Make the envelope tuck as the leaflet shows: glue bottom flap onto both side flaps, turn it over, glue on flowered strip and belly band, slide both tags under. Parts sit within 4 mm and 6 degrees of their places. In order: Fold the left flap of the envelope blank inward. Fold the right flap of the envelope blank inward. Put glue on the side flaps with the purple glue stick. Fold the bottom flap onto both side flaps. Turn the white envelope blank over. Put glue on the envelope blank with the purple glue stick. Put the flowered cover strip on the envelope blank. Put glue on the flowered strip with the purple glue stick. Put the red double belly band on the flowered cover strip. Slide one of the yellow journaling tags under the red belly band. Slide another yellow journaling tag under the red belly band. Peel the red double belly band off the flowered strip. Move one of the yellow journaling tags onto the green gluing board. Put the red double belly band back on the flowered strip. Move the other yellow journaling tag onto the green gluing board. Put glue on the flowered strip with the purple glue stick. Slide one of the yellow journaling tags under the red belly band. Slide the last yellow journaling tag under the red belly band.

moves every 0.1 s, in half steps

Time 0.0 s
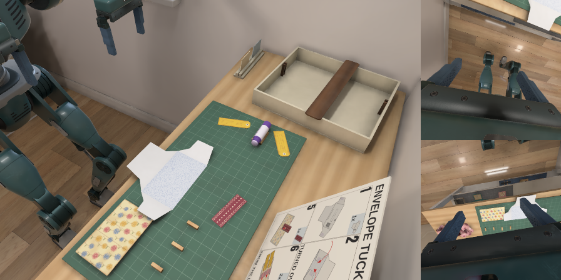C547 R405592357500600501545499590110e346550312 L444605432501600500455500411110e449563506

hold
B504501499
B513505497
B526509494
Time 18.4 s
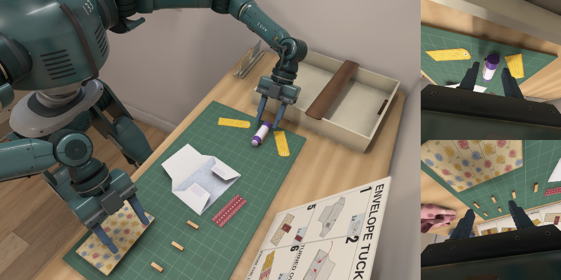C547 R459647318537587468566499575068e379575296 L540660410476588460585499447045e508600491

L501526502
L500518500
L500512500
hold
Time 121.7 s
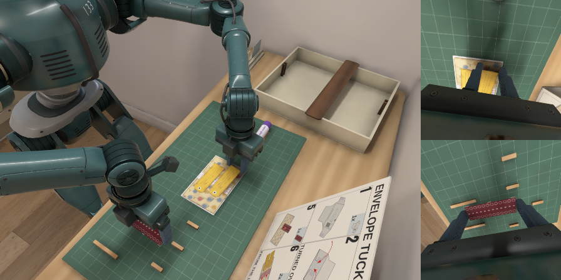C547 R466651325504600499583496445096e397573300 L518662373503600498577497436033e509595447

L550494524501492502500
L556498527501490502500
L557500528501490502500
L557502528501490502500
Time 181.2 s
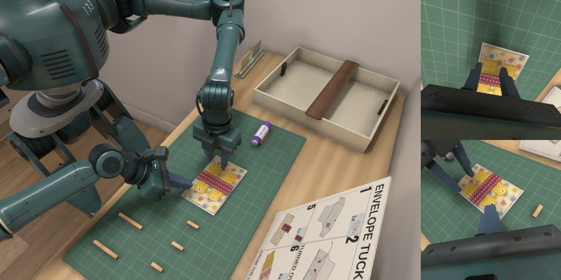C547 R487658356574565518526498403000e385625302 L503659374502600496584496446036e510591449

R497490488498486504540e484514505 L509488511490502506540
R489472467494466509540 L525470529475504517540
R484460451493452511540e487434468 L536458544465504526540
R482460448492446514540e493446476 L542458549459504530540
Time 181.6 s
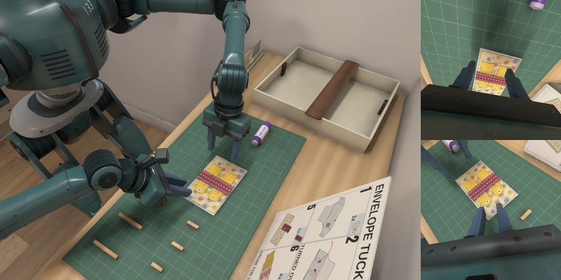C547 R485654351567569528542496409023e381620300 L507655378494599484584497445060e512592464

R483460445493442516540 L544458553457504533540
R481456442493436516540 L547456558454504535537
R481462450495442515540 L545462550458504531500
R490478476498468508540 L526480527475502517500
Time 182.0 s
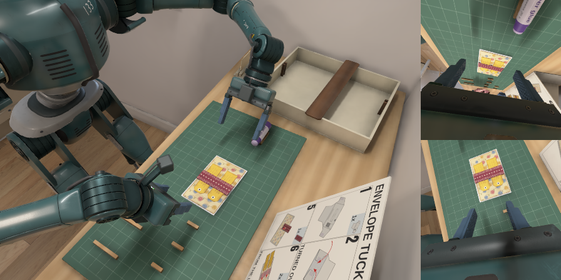C547 R481645339542577548577498436059e385612298 L517645390470584454582499443096e509599488

R497496495499490503540
R499502498498498501538 L499500498
hold
hold
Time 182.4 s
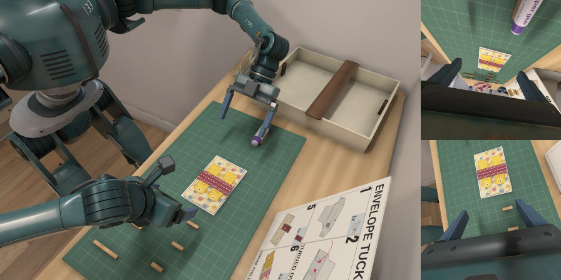C547 R480643337535578551582500443099e387612298 L519644392465579449582499443110e509599489

hold
hold
hold
hold
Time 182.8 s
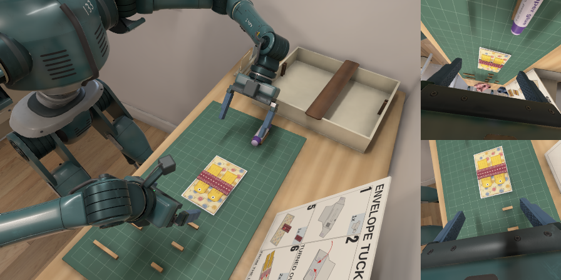C547 R480643337535578551582500443110e387612298 L519644392466579449582499443110e509599489

hold
hold
hold
hold
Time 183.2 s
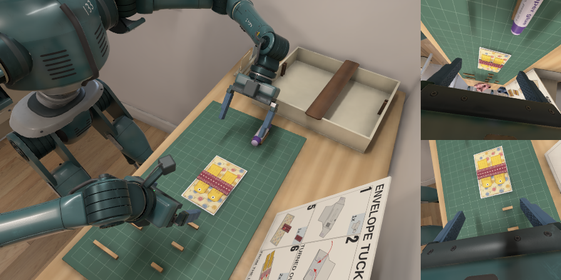C547 R480643337535578551582500443110e387612298 L519644392466579449582499443110e509599489

hold
hold
hold
hold
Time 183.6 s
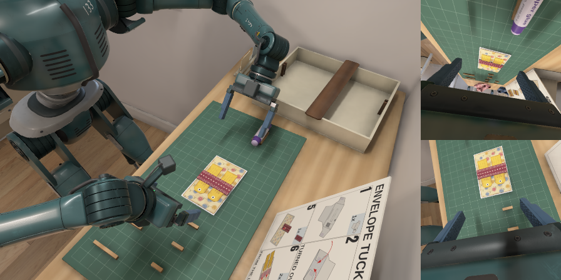C547 R480643337535578551582500443110e387612298 L519644392466579449582499443110e509599489

done
